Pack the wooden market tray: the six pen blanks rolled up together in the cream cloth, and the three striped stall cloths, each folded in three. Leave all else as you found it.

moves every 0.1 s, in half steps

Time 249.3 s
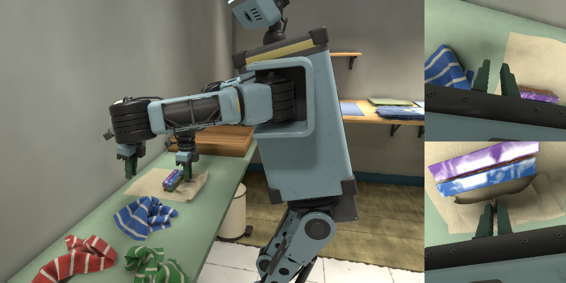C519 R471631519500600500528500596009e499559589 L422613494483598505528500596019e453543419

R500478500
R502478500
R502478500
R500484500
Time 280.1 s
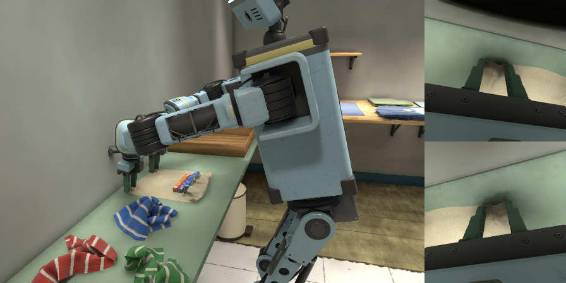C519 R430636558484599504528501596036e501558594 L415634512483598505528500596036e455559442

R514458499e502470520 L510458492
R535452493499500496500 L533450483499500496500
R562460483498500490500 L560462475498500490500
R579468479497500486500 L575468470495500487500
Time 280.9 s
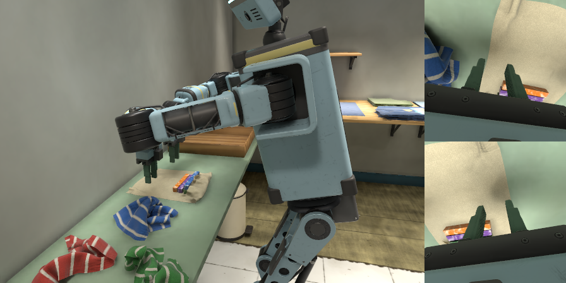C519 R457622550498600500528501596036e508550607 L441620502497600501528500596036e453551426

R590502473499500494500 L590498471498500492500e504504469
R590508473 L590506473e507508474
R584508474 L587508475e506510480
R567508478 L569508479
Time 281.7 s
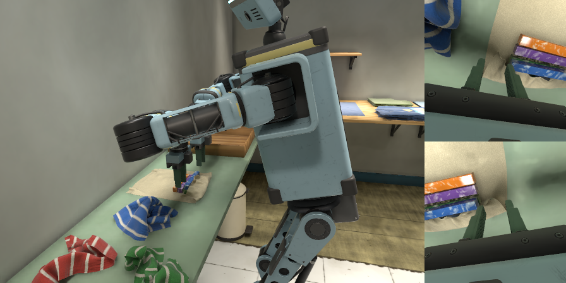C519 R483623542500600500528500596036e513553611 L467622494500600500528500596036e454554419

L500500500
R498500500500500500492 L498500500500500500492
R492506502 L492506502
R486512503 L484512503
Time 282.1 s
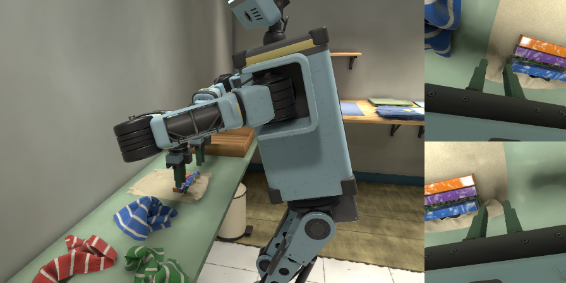C519 R483624542500600500528500596028e513553611 L466622494500600500528500596028e454554419

R478518503 L479518507
R472522504 L475522507
R478526505 L478530505
R488530502 L488534502
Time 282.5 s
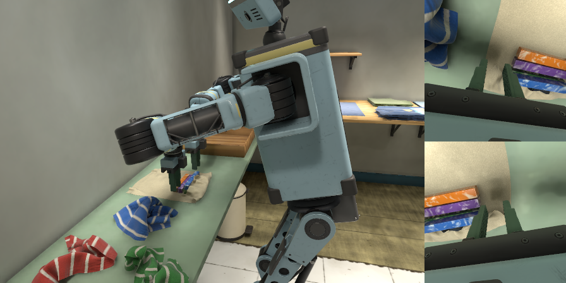C519 R478629543500600500528500596028e512555609 L461627495500600500528500596028e455556420

R496534499 L496536501
R500534500 L500534500
R512526498 L514526497
R525514493 L525514495e502504498
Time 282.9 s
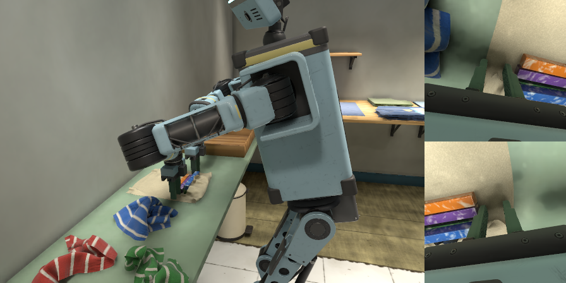C519 R478636543500600500528500596028e513559608 L462634495500600500528500596028e456560420

R531504491 L535506491
R532502489 L535500491
R529502490e502500502 L529500492
R519500494 L519500494
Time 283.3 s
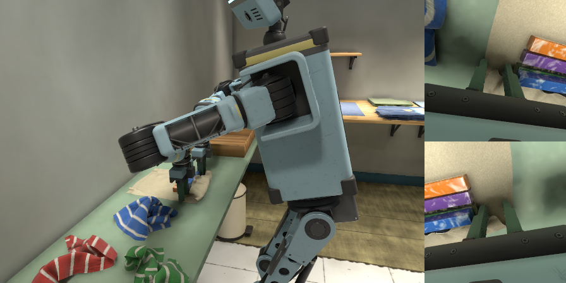C519 R485636541500600500528500596028e514560609 L469635493500600500528500596028e456561419

R510498498 L510500498
R504500499500500498500
hold
hold
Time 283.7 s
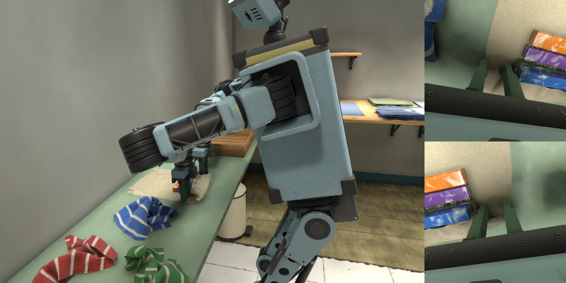C519 R486636540501600500528500596028e514560609 L470635493500600500528500596028e456561419

hold
hold
R500500500500500500472 L500500500500500500472
hold
hold
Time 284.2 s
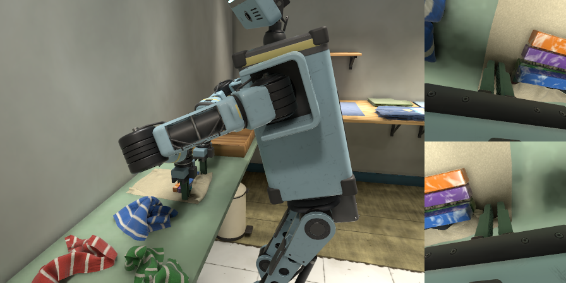C519 R486636540501600500528500596003e514560609 L470635493500600500528500596001e456561419

hold
hold
hold
hold
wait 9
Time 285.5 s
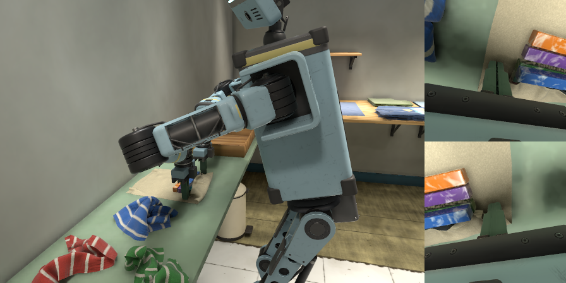C519 R486636540501600500528500596000e514560609 L470635493500600500528500596001e456561419

R508490498 L508488498
R516478497 L517476494
R518472496 L519472494
R515474495 L519476494
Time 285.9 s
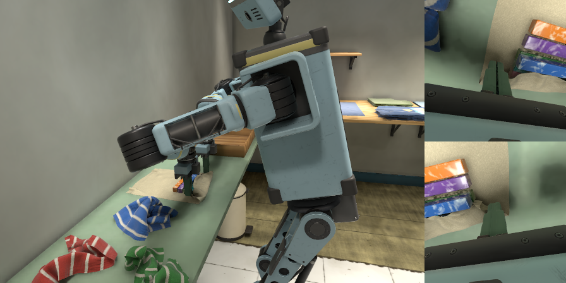C519 R489632539500600499528500596000e514559610 L474630492500600500528500596001e456560418

R510486498 L511486496
R504496499
R500500500
hold
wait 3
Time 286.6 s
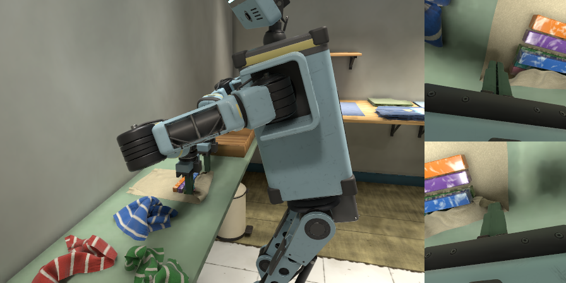C519 R490630539501600500528500596000e514558610 L475629491500600500528500596001e456559418

R490502502
R480502502
R470504504
R464506506
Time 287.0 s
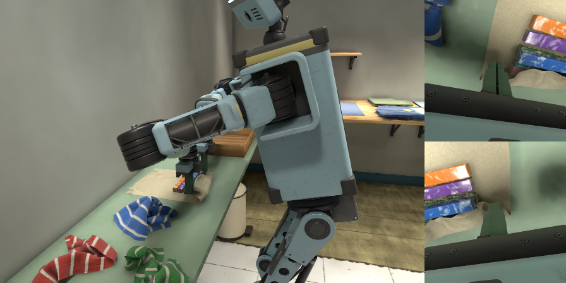C519 R486631540501600500528500596000e514558609 L475629491500600500528500596001e456559418

R470514504
R480522502
R490524502
R496520501e497502497
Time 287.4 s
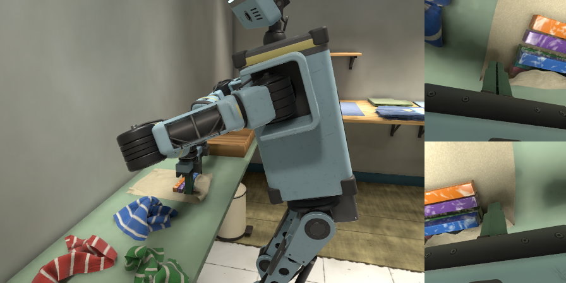C519 R481635541501600500528500596000e513560608 L475629491500600500528500596001e456559418

hold
R498502500
hold
hold
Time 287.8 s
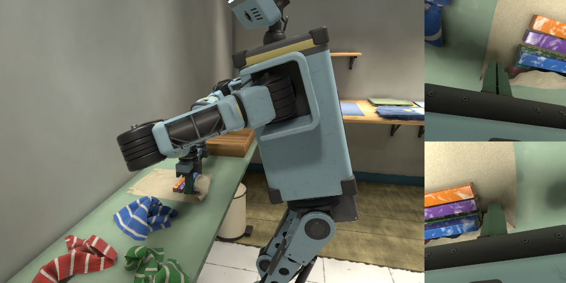C519 R481636541501600500528500596000e512559607 L475629491500600500528500596001e456559418

R510500498 L506494499
R520500496 L511488496
R529500494 L519484494
R535500493 L525482491
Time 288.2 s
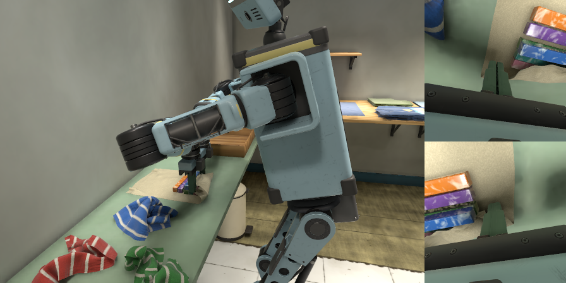C519 R486636540500600500528500596000e513560608 L478627490500600500528500596001e456558418

R537500492 L527484490
R537500492 L527488490e498494498
R537500492 L529492490e498496500
R537500492 L530496489
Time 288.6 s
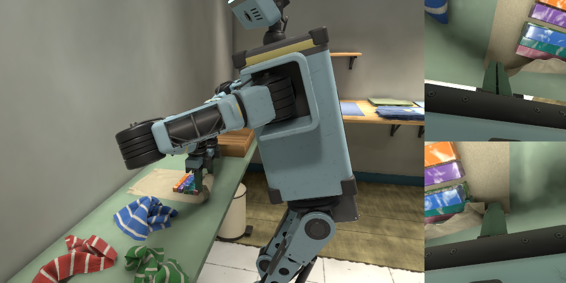C519 R494636538500600500528500596000e515562609 L484624488500600500528500596001e456558417

R537500492 L530502489
R537500492 L530504489
R537502492 L530506489
R537500492e504504501 L530510489
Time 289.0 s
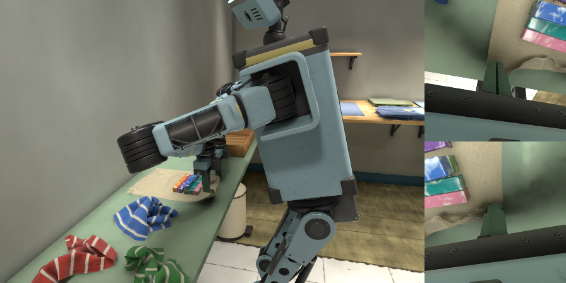C519 R502636536501600500528500596000e517564610 L491625486500600500528500596001e456560417

R538500494e502504502 L529516490
R535500493 L527518492
R537502492 L527520490
R537500492 L525518491
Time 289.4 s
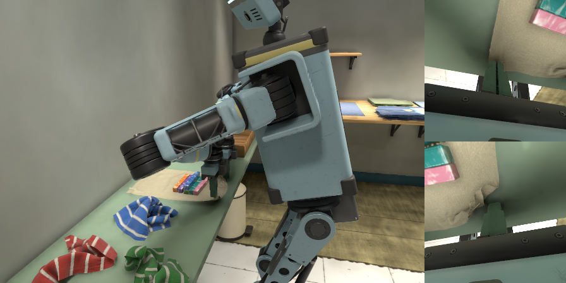C519 R511636534501600500528500596000e517566610 L497629484500600500528500596001e458564418

R537500492 L523522491
R535500493 L521524492
R527500494 L515520495
R520500496 L510514498e502504502
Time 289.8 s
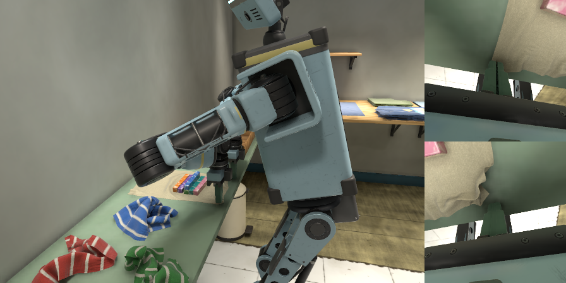C519 R517636533500600500528500596000e519569609 L501634482500600500528500596001e459568418

R510500498 Le500498500
hold
L502500500
hold
R498496500500500500540 L500500500
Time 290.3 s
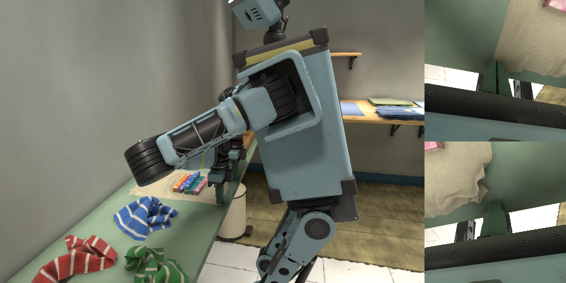C519 R518636533501600500528500596000e519569609 L501634482500600500528500596001e460568418

R495480503500494500540 L500500500502500500500
R489464506500486500540
R480462504500478500540e480462504 L500500500503500497500
R475466499500470500540e475460499 L500500500503500497500
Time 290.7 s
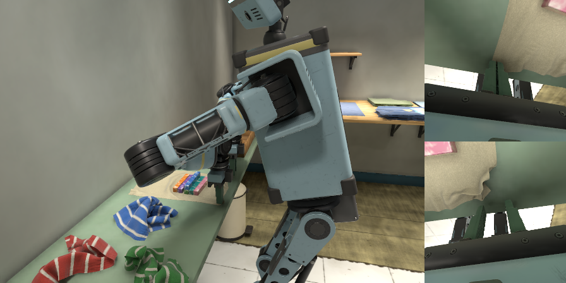C519 R516630533501600499518500598042e517563610 L501634482501600502528498596001e460568417

R472476496500466500528e478468494 L500500498504500499500
R470486494500466500500e479474490 L500500500504500499500
R470492492500466500500e479478488 L500500500504500499500
R470490492500466500500 L500500500506500499500
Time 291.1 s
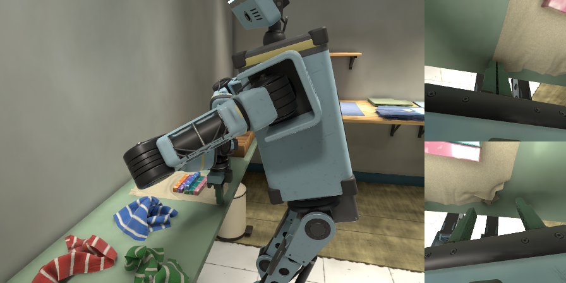C519 R509626532501600499492501600070e512557608 L501634482502600505528495596001e460568415

R468490493500464502500 L500500500506500499500
R470490492500464500500 L500500500504500499500
R470490492500466500500 L500500500504500499500
R470490492500466500500 L500500500503500497500
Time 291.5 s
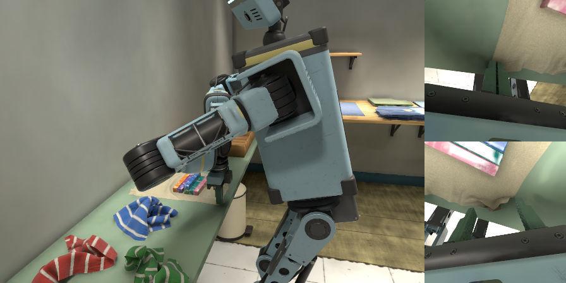C519 R502624530501600500466501594070e508553606 L501634482502600509528491596001e461568412

R470492492500464500500 L502500500503500497500
R469492490500464500500 L500500500506500499500
R472494485500466502500 L500500500506500499500
R473498481500466502500e480484476 L500500500504500499500
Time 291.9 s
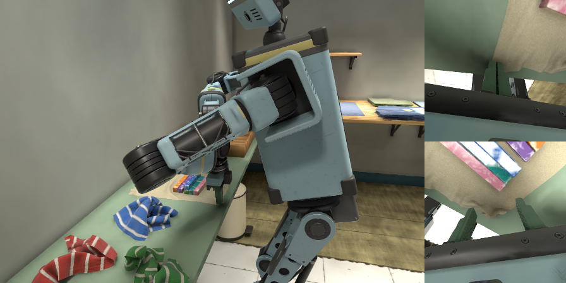C519 R496622528501600500442501581070e505550602 L501634482504599512528487595001e461568409

R473502479500464500500 L502500500504500499500
R473502477500464500500 L502500500504500499500
R477504476500466500500 L500500500503500497500
R475502477500466500500 L498498500503500497500
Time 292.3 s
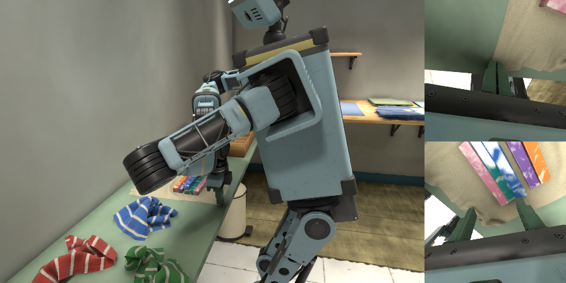C519 R490623523501600500422501562070e500548596 L501634482505599515528484595001e462568407

R475502477500466500500 L500500500506498499500
R475502477500464502500
R475504477500464502500 L500500500504500499500
R475508479500468500500 L500498500506502499500
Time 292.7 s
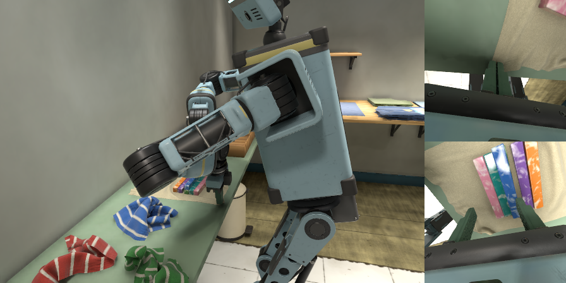C519 R484623518500600501408500539070e497547590 L501634482505598518527481594001e463568405

R485516485500480500500
R494520493500492500500 L500500500502500500500
R498514498
L500500500
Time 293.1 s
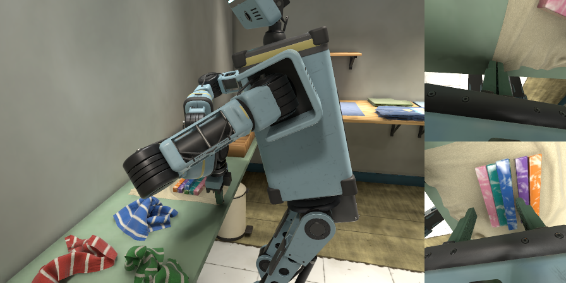C519 R482627516501600501404501530070e496549588 L501634482506598520528479594001e463568403

hold
hold
hold
R500504500
R500510500e498498498
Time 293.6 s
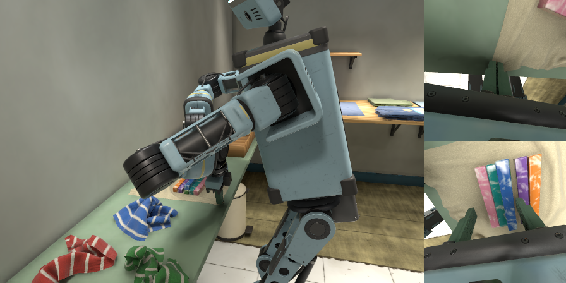C519 R482627516501600501405500530070e496549588 L501634482506598520528479594001e464567403

R500512500
R500510500
R500510500498502500500
R500510500
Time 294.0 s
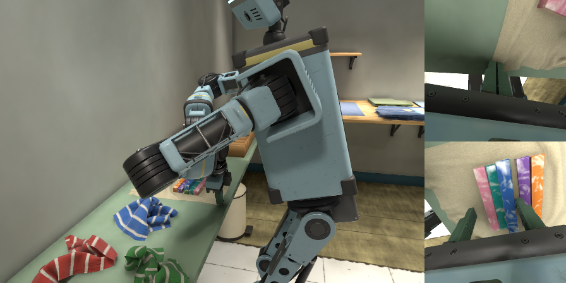C519 R482630516501600500405500531070e496550587 L501634482506598520528479594001e463568403

R500510500
R500510500
R500510500
R500510500
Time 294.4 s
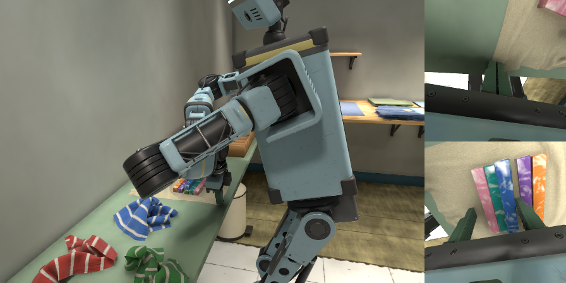C519 R482632516500600500405500531070e496551587 L501634482506598520528479594001e463568403

R500510500
R500512500
R500500500
hold
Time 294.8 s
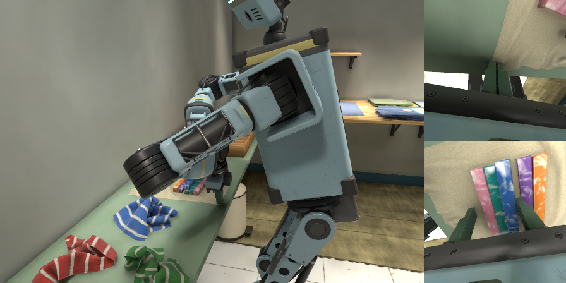C519 R482632516500600500405500531070e496552587 L501634482506598520528479594001e464568403

R500500500
hold
hold
hold
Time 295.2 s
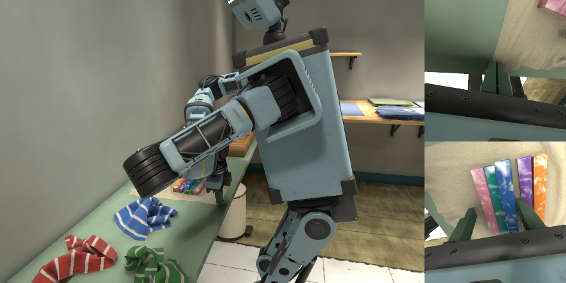C519 R482632516500600500405500531070e496552587 L501634482506598520528479594001e463568403

hold
R498502500
R496502501
R496502501
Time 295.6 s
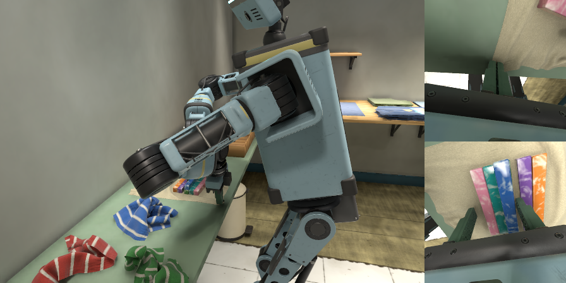C519 R481632516500600500405500531070e496552587 L501634482506598520528479594001e463568403

R494502501
R494502501
R494502501
R494502501
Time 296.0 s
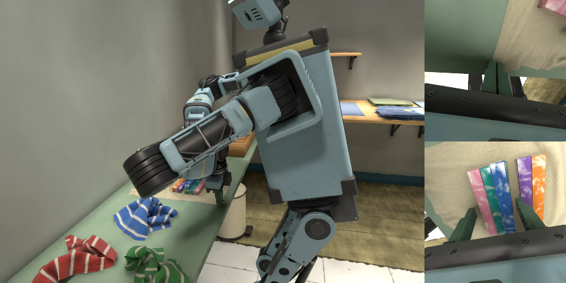C519 R480632517500600500405500531070e496552587 L501634482506598520528479594001e463568403

R494502501
R496500501
R496500501
hold
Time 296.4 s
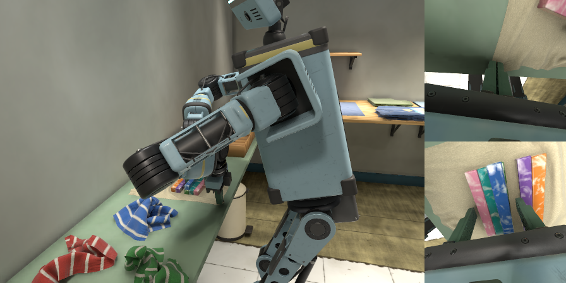C519 R479632517500600500405500531070e496551587 L501634482506598520528479594001e463568403

hold
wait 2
R502496502
R504492501
R506492499
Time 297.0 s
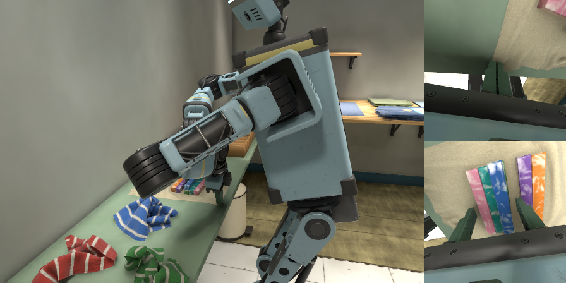C519 R480631517500600500405500531070e496551588 L501634482506598520528479594001e463568403

R508494498
R508498498
R506502499
R504508499
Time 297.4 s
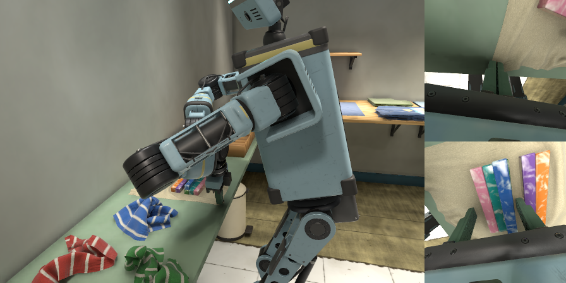C519 R481631517500600500405500531070e496551588 L501634482506598520528479594001e463568403

R502510500
R500510500
R500510500
R500512500
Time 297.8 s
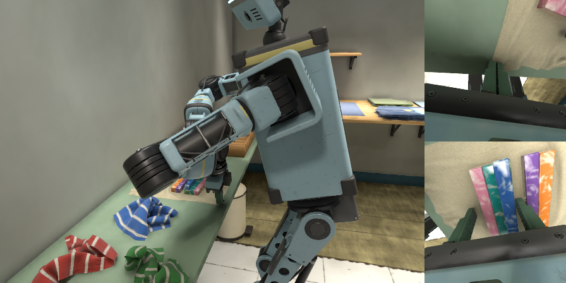C519 R481633517501600500405500531070e496552587 L501634482506598520528479594001e463568403

R500512500
R500510500
R500508500
hold
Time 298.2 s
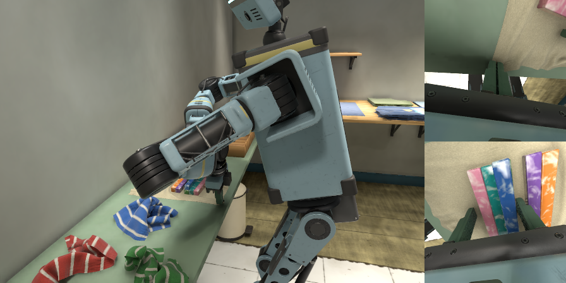C519 R481636517501600500405500531070e497554587 L501634482506598520528479594001e463568403

hold
hold
R498500500500500500460
R496500501500500500460
R494500501500500500460
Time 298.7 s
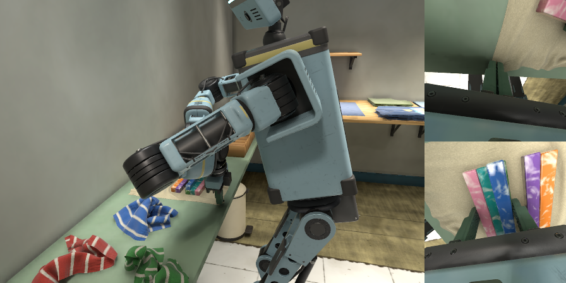C519 R481636517501600500405500531056e497554587 L501634482506598520528479594001e463568403

R494500501500500500460
R496500501500500500460
R498500500500500502460
hold
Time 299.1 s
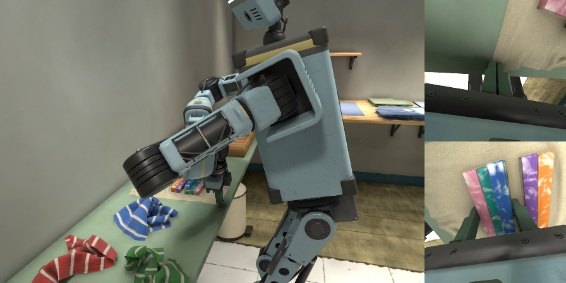C519 R480636517500600500405500531056e496554587 L501634482506598520528479594001e463568403

R500500500500500500500
hold
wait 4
R498498500
R496496501
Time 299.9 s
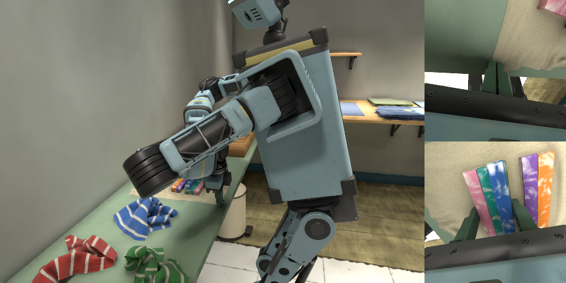C519 R480636517500600500405500531056e496554587 L501634482506598520528479594001e463568403

R490494502500498500500
R485496505
R483498506500498500500
R482498504
